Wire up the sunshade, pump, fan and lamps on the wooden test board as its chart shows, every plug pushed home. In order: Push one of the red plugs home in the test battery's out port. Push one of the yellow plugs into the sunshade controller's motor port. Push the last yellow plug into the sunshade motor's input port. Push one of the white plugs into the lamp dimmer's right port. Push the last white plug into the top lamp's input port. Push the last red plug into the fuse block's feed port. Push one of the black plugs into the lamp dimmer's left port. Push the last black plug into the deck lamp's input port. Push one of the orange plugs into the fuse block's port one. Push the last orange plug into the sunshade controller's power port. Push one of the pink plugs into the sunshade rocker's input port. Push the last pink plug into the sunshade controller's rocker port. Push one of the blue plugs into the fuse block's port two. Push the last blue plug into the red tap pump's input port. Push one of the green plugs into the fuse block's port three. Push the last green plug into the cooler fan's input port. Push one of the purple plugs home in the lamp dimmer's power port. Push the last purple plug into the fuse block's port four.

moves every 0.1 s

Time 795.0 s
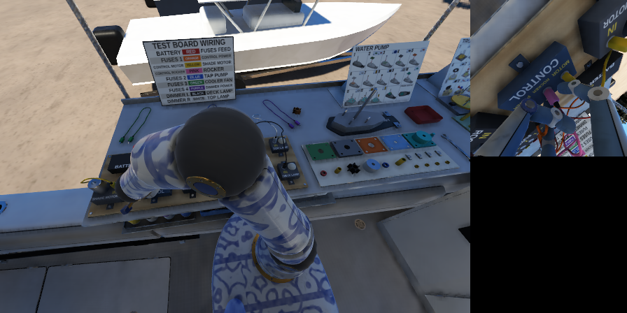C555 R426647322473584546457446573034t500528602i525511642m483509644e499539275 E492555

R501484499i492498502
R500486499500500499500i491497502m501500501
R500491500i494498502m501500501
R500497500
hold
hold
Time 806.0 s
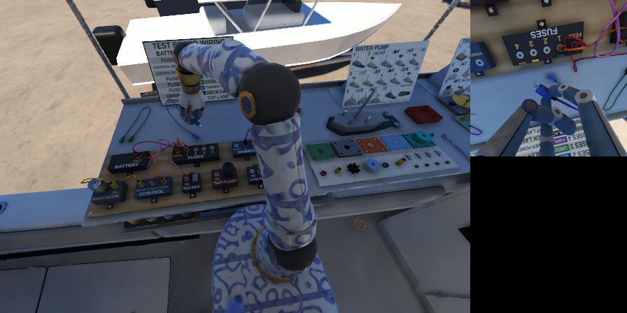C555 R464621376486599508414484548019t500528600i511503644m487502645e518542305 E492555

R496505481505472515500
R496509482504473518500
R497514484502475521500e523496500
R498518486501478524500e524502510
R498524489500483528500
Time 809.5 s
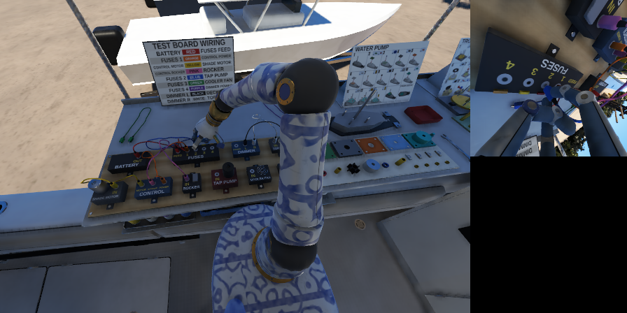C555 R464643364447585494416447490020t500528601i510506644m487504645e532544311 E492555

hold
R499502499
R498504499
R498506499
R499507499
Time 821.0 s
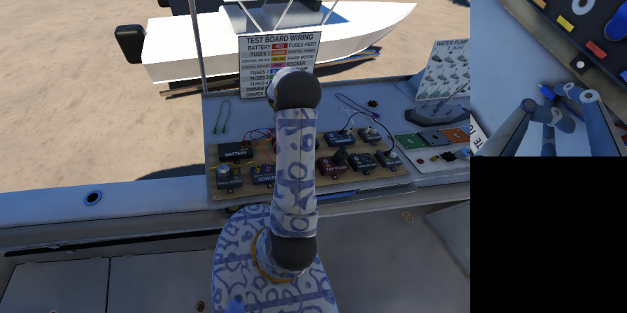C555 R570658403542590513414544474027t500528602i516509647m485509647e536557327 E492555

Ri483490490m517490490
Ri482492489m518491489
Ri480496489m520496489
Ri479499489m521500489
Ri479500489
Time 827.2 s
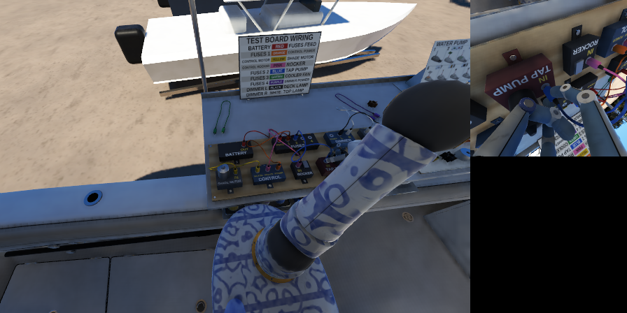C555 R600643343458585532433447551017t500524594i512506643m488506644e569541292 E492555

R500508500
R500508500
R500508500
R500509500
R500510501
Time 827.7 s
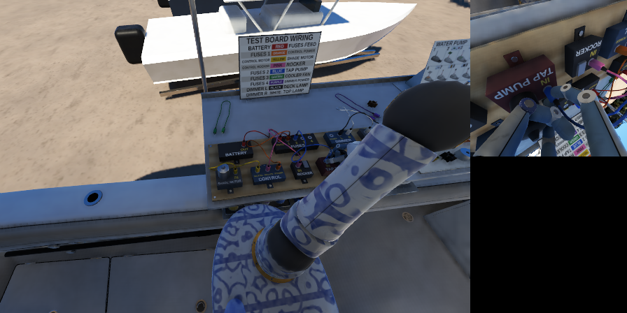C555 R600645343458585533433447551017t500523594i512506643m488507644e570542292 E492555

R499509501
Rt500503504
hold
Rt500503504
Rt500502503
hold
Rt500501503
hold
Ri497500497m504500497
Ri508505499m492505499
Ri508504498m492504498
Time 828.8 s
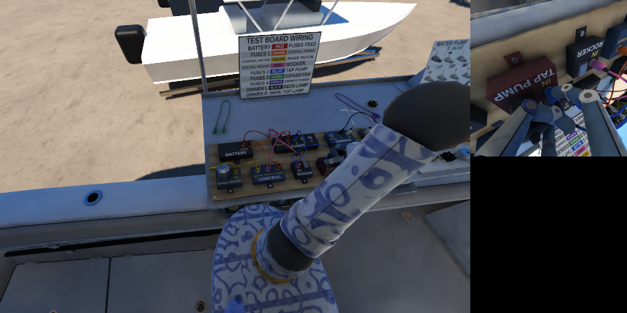C555 R600646343458585532433447551023t500528602i513507642m486509643e570542293 E492555

Rt500500499i508504498m492504498
Rt500500499i505503502m495502502
Rt500500499i499500504m501499504
Ri494498503m505497503
Ri495498502m504497502
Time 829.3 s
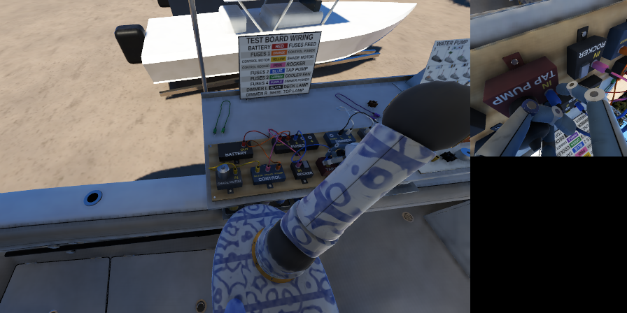C555 R599647343458585532433447552032t500528600i519510644m481511645e570543293 E492555

Rt500500501i498499502m503498501
hold
Rt500500502
Rm500500501
hold
R501498499
R503487498
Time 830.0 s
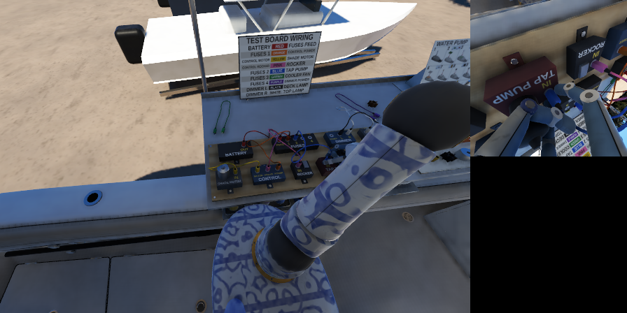C555 R599646343458585532433447552029t500528602i517510646m483510647e570542293 E492555

R504474497499501498500
R498460500496501494500m501499499
R489451505493502490500
R479448511490503487500
R471450516488505487500
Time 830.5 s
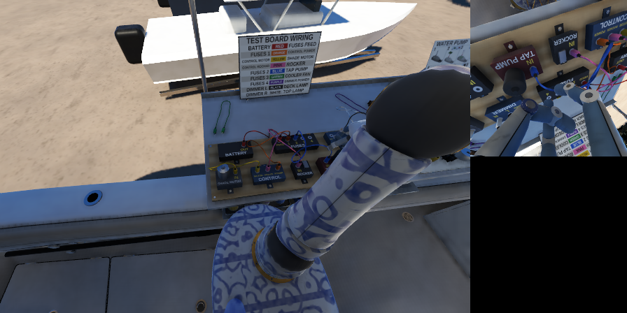C555 R594623345474594523428465560028t500528602i517510646m484509646e555534284 E492555

R461460522489507488500
R453472526490509490500m499501501
R449484528493511493500
R447494529495512496500
R447499529496512498500
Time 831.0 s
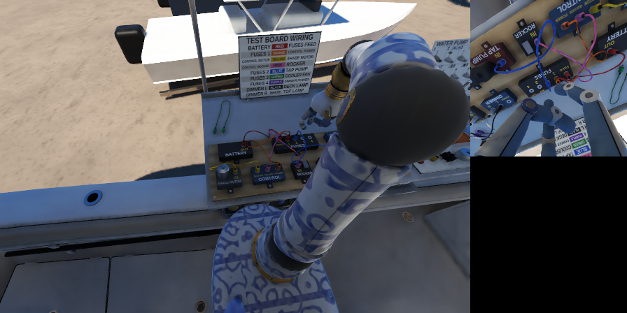C555 R569612360491599511438486577029t500528603i517510646m483510647e543531280 E492555

R446499529496513498500
R446500529496513498500
R447500529497512498500
R447500529497512498500
R447499529496513499500
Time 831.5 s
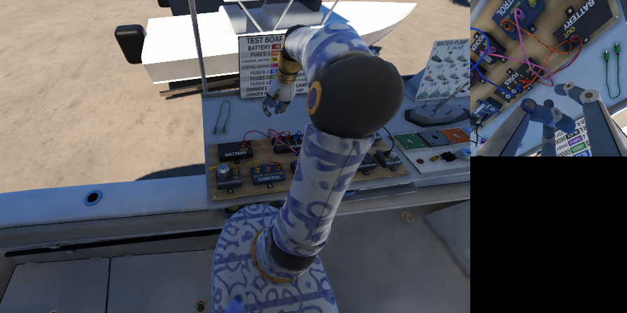C555 R540612376498600505457495590029t500528602i517510646m483510647e538534292 E492555

R447500530496513499500
R447501529496512499500
R447501529496512499500
R448504529496513499500
R451515528496515500500
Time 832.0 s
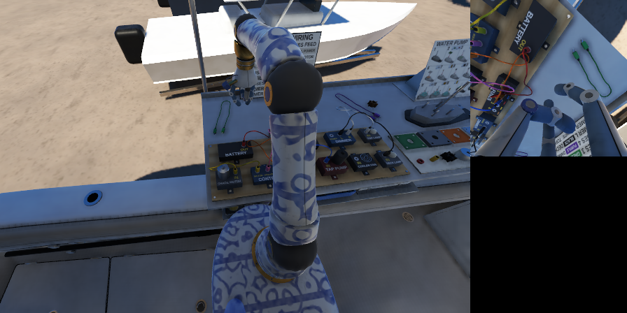C555 R511613393501600496480504598029t500528602i517510646m483510647e528546313 E492555

R455527526496516500500
R464539521497517500500
R472548516497517500500
R480549512498515501500
R485545510498513501500
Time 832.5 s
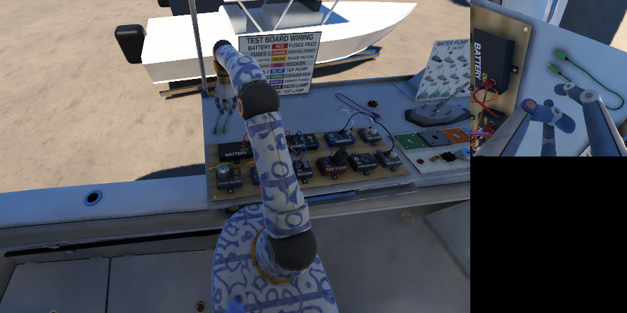C555 R494636402500599489510511599029t500528603i517510646m483510647e517565330 E492555

R490536507499510501500
R493527505499508501500
R497515503
hold
hold
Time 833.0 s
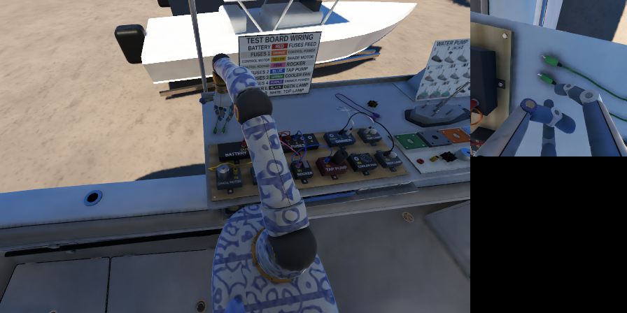C555 R491646404498599487519513597029t500528603i517510646m483510647e515573335 E492555

hold
hold
R500514497498500501500
R499528495496499502500
R499529495496499501500
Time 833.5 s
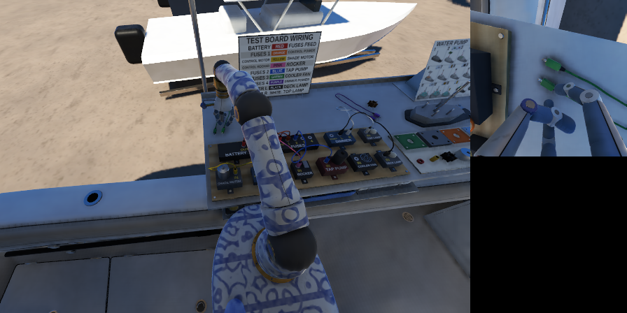C555 R491653403497599484518517597029t500528602i517510646m483510647e515575336 E492555

R500522496497499501500
R500512497
hold
hold
hold
Ri491495501m508495500
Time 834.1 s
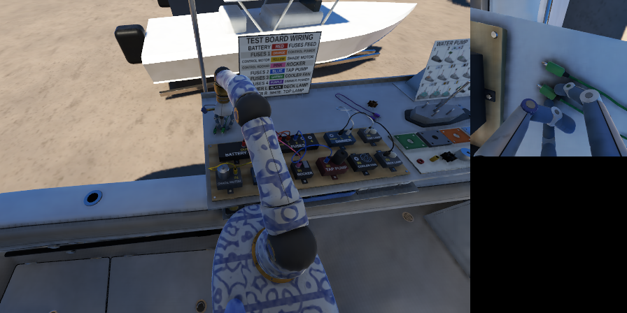C555 R491658402496598482517519597029t500528602i517509646m483510647e515578337 E492555

Ri483490490m517490490
Ri483490490m517490490
Ri482492489m518491489
Ri480497489m520496489
Ri478501489m521499489
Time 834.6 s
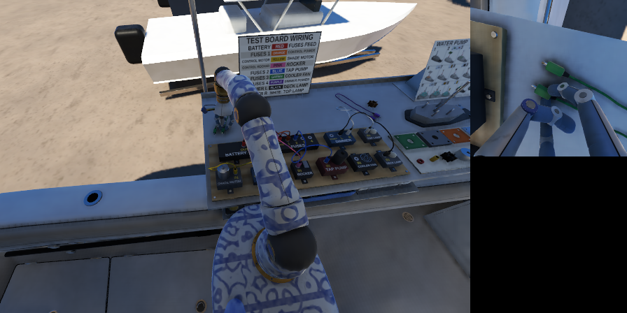C555 R491658402496598482517519597019t500528603i512501644m488501644e515578337 E492555

hold
hold
Rt500500498i479499488m522499488
hold
hold
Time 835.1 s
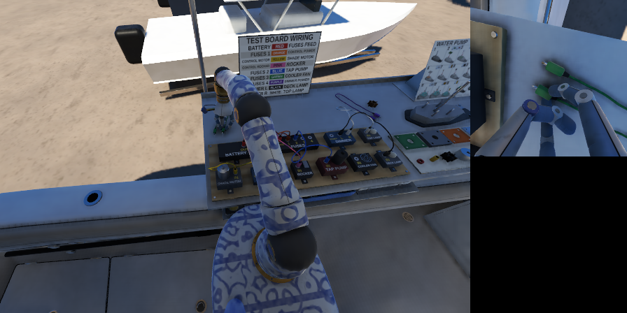C555 R491658402496598482517519597019t500528601i511502644m487503645e515578337 E492555

R503487497501496499500
R507472494502491499500
R510458491503486499500
R513449489503483500500
R514444488503481500500
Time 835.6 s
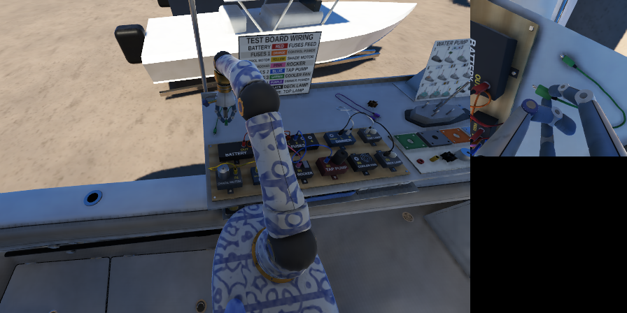C555 R495639398501599486495514599019t500528601i511502644m487503645e517566331 E492555

R515442487504480500500
R519443486504478501500
R527446485505476501500
R539458483507473503500
R549471482508470504500
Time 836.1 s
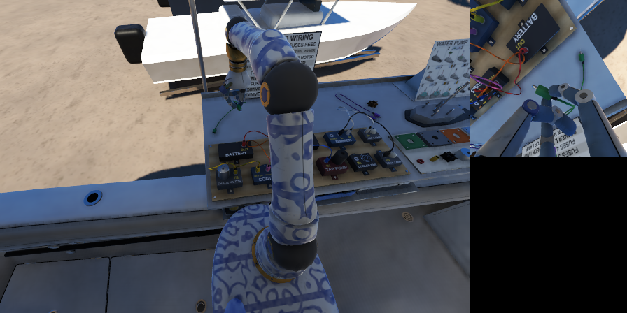C555 R510613390501600499451501587019t500528601i511502644m487503645e527547314 E492555

R557484482509468506500
R560494484508469507500
R561498484507469508500
R561500485507469509500
R562501486506469510500
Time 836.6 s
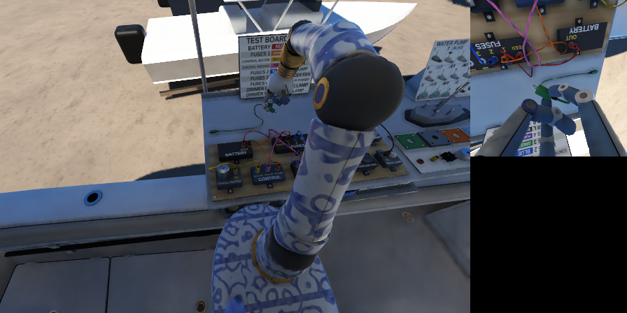C555 R542610381483598510413480545019t500528601i511502644m487503645e542536296 E492555

R563502486504469511500
R561508489503470515500
R558517491503472519500
R552531496502477524500
R543542500500483528500
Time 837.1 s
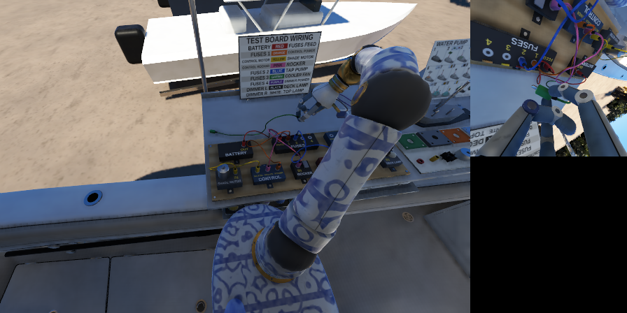C555 R571620376447585499415447498019t500528601i511502644m487503645e564545305 E492555

R532548503499489528500
R522548504498493527500
R514540504498496522500
R510530503498498516500
R505516501499499509500
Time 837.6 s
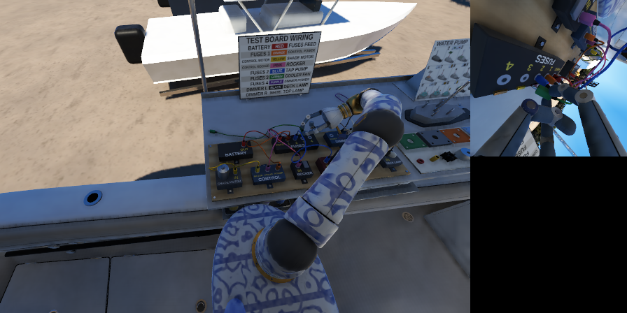C555 R580639377418557490444418493019t500528601i511502644m487503645e588577319 E492555

hold
R500500500
hold
R500500500
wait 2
R500506500
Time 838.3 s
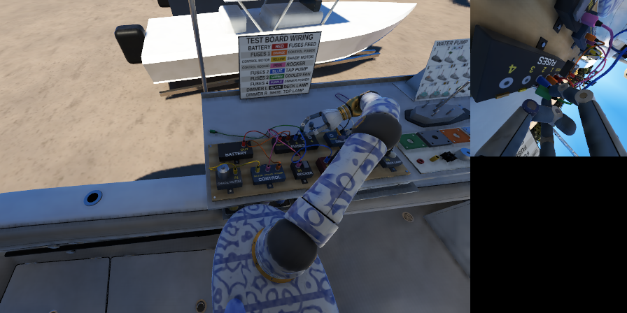C555 R580640377418556490445417493019t500528601i511502644m487503645e589579319 E492555

R500511499499499500500
R500511499
R500508500
R502504500
R504502500
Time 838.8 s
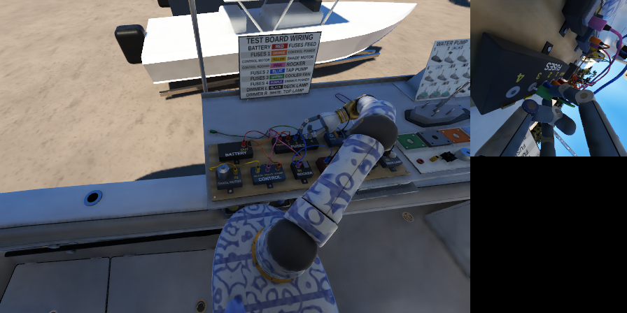C555 R580644377418556489445417493019t500528601i511503644m487504645e590582321 E492555

R507501501
R510500501500500499500
R511500501501500495500
R510499502502500490500
R505499501502500484500
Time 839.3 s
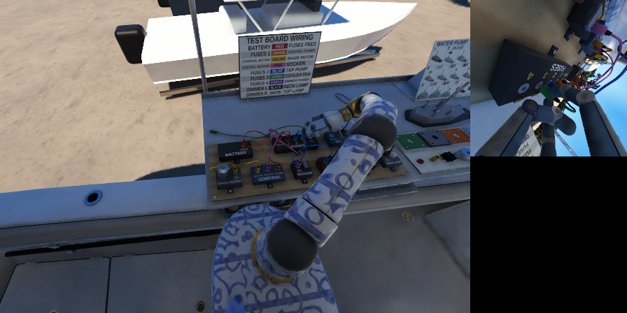C555 R584644378422562489439421492020t500528601i511505644m488507645e589582321 E492555

R501499500503500480500
R499498499503500478500
R499498500503500479500
R500499500502500486500
hold
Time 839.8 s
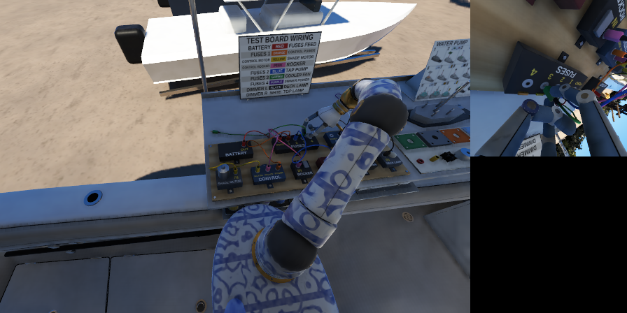C555 R585644378447584493416446489020t500528601i512505644m488508645e579564317 E492555

hold
hold
R501500500
hold
hold
R500502501
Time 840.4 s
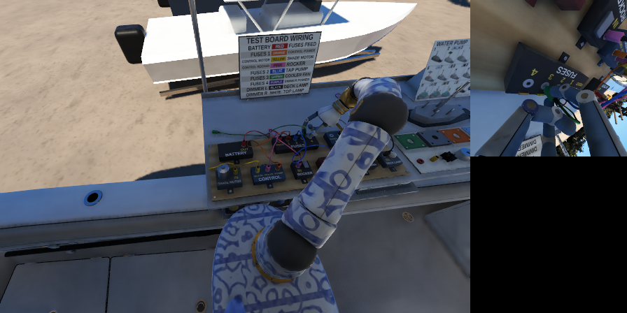C555 R585644378448585493416447489020t500528601i512505644m488508645e578564317 E492555

R499504501
R499506501
R500507501
R500508501
R500509501
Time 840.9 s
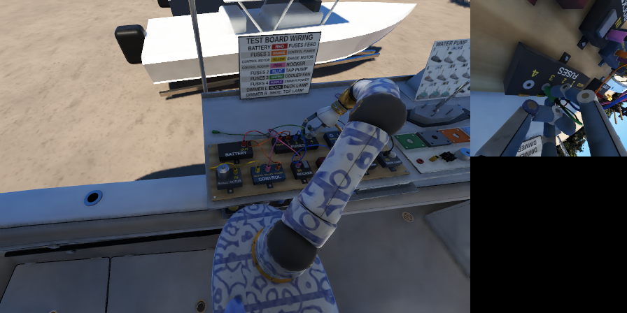C555 R585645378448585493416447489021t500528601i512505644m489509645e579564318 E492555

R500509501
R500509500
R499509500
R498510500
hold
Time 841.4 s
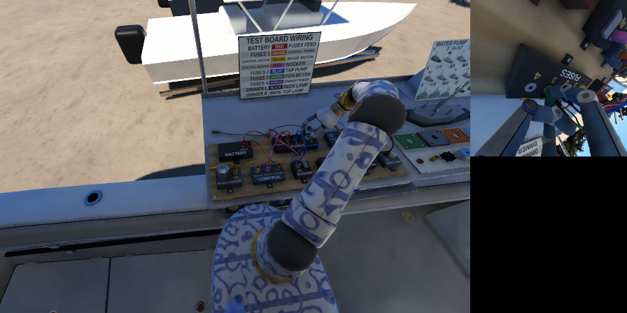C555 R585647378447585493416447489021t500528601i512505643m488509644e579565318 E492555

hold
hold
hold
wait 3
Ri508505499m492504500
Rm492505499
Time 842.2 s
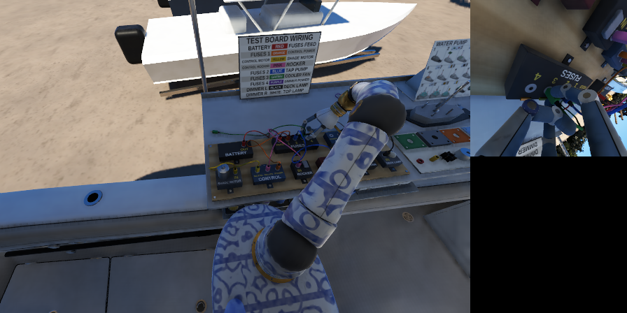C555 R585648378448585493416447489024t500528601i513506642m486510644e579565318 E492555

Ri508504498m492505498
Rt500500501i509505500m494503500
Rt500500502i502502503m500499503
Ri497499503m503497503
Ri494498502m504497502
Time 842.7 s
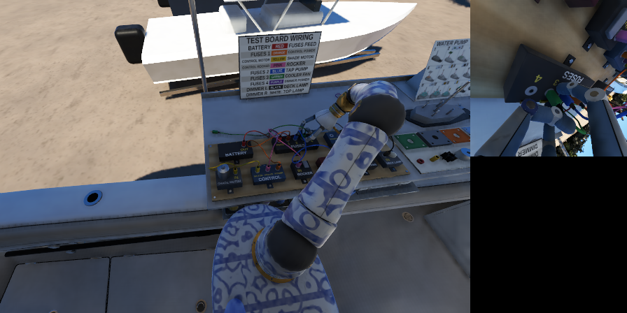C555 R584649378448585493416447489032t500528602i520510644m481512645e579565318 E492555

Ri496499502m503497501
Ri498500502
hold
hold
R504487500500501499500
R506471501501502497500
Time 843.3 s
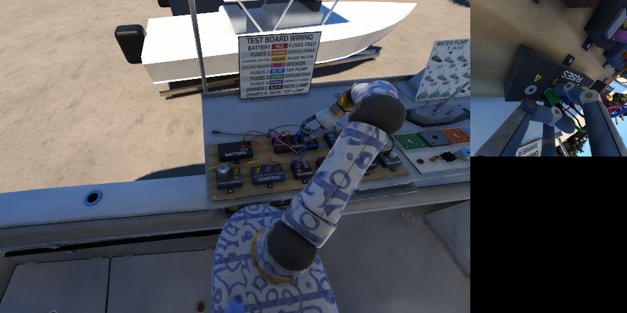C555 R585647378448585493415448489028t500528603i517510646m484509646e578564317 E492555

R500457502502504491500
R491449502502506484500
R479446502501511477500
R471449503500516475500
R464460504498522478500
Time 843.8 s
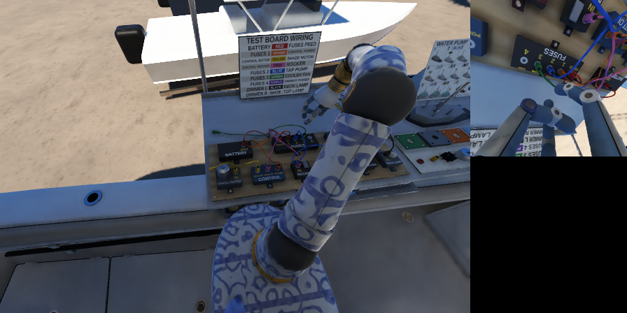C555 R578621380478597501403478505028t500528602i517510646m484509646e560545306 E492555

R460474504497528483500
R458485505496532489500
R457492505496533492500
R458497506496533494500
R457499506496534495500
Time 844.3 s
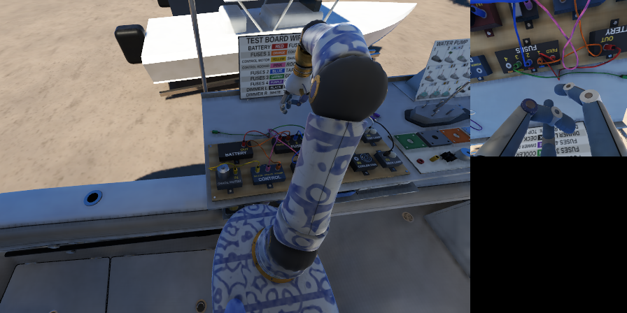C555 R556613383500600500419500559028t500528602i517510646m484509646e543539303 E492555

R457500507496534496500
R457500507495534497500
R457500507495534498500
R457500507495534499500
R458500507495535499500
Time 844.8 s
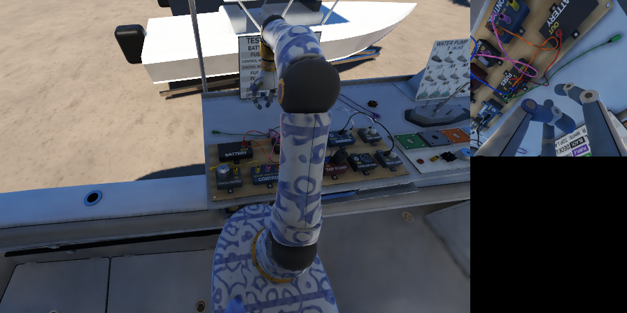C555 R533612387504599490471511595028t500528603i517510646m484509646e532545312 E492555

R458500508494534500500
R458500509494534500500
R459501509494534501500
R461504508495534502500
R465507507495534503500
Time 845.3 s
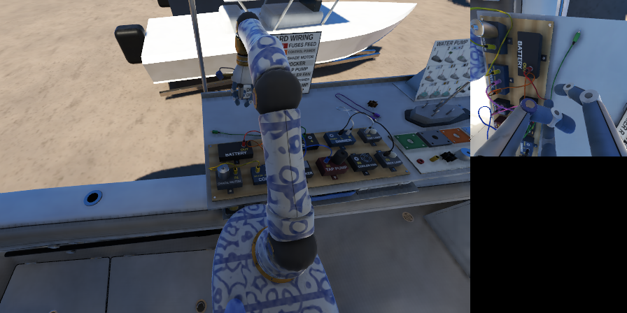C555 R510613392494598480533521592028t500528603i517510646m484509646e523555324 E492555

R469511507496535503500
R472515507497535503500
R476521506497535504500
R480525505498534504500
R485530504499534504500
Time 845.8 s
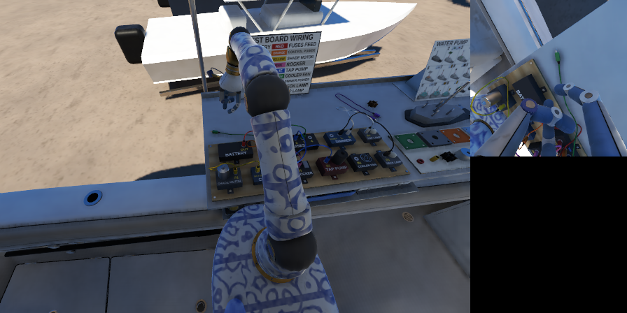C555 R494623396476596483580529552028t500528602i517510646m484509646e520558326 E492555

R488534503499535504500
R490536503500535504500
R491537504501534503500
R493533502501530502500e490495491
R495526501501525502500
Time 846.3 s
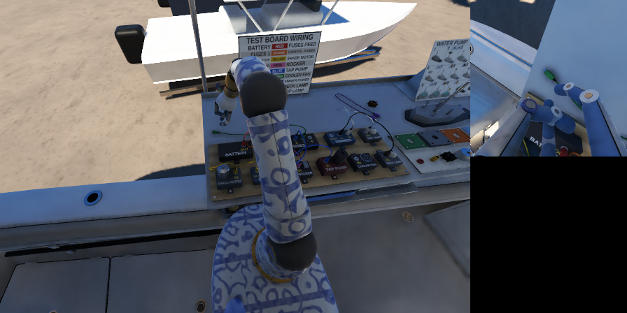C555 R487642398466594500594534496028t500528603i517510646m484509646e516555322 E492555

R498515501501515501500
hold
hold
hold
hold
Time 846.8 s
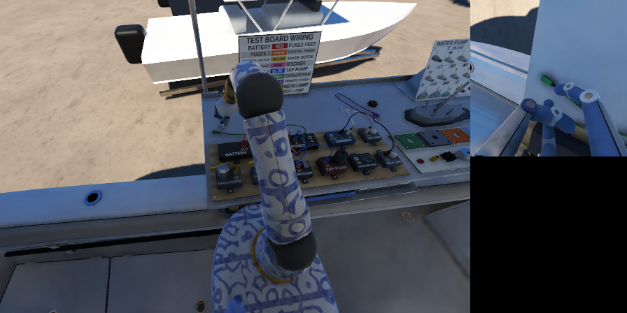C555 R486646398465594506592535484028t500528603i517510646m484509646e515555321 E492555

hold
R495513499501500503500
R490527498501499506500
R490528499501499507500
R493522499501500505500
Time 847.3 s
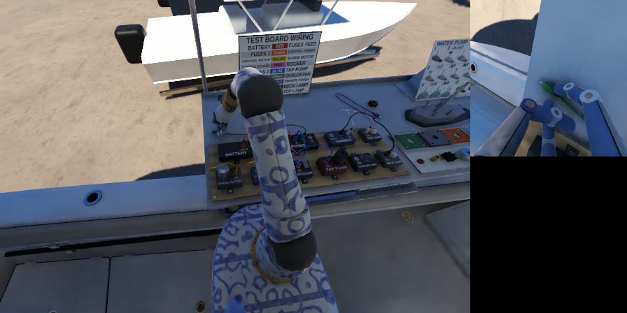C555 R482655398458591506589542485028t500528602i517510646m484509646e516557323 E492555

R497512499501500503500
hold
hold
hold
hold
Ri492495501m508495501
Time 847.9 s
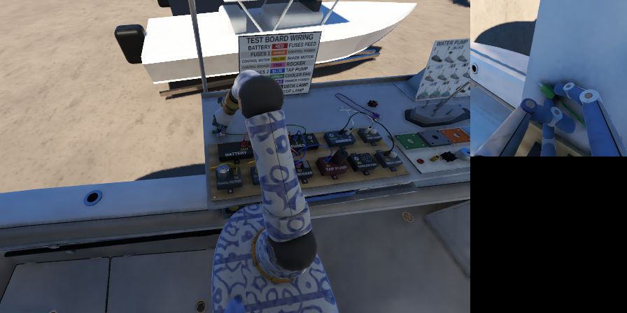C555 R482657398457590507589544486028t500528602i517510646m484509646e516559325 E492555

Ri483490490m517490490
Ri483490490m517490490
Ri482491489m518492489
Ri480496489m520497489
Ri478500489m522501489
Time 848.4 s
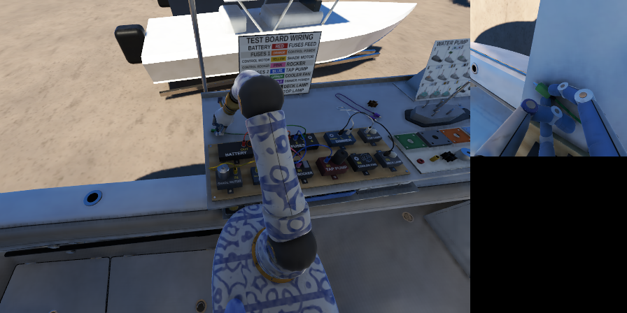C555 R482657398457590507589544486019t500528603i512501644m488501644e516559325 E492555

hold
Rt500500498m522501488
Ri479499488m522499488
hold
hold
